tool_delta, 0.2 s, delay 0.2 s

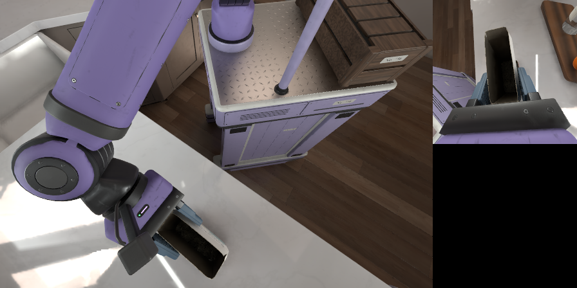R -58 331 -14, 60 67 -44, -59 0 -81, 48. Camera 569, 0 92 40, 100 0 0

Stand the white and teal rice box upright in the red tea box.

R488514509500500500497
